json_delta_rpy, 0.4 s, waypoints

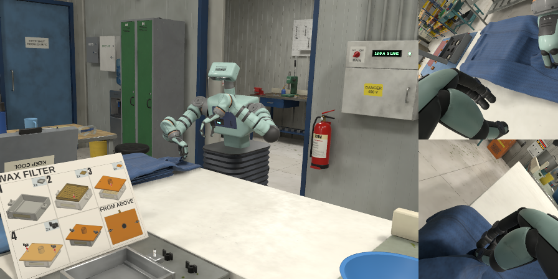R 525 46 852, 0 5 -100, -1 100 5, 0, tips 14 36 103, 19 47 105, 3 48 104. L 514 218 1003, 0 0 -100, -91 42 0, 30, tips 13 -18 105, 18 -60 105, 3 -60 105. Base. Camera 2064 1620 1386, -73 -66 -19, -67 74 3

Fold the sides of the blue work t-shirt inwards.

{"right": {"position": {"x": -2.4, "y": 16.2, "z": -4.4}, "rotation": {"roll": -2.4, "pitch": 0.0, "yaw": -0.3}, "thumb": {"thumb_x": 0.6, "thumb_y": 14.0, "thumb_z": -6.1}, "index": {"index_x": -1.6, "index_y": -11.9, "index_z": -5.0}, "middle": {"middle_x": 0.4, "middle_y": -4.5, "middle_z": -2.1}}, "left": {"thumb": {"thumb_x": 0.1, "thumb_y": -0.6, "thumb_z": -0.1}, "index": {"index_x": -0.1, "index_y": 0.4, "index_z": 0.2}, "middle": {"middle_x": 0.0, "middle_y": 0.8, "middle_z": 0.0}}}
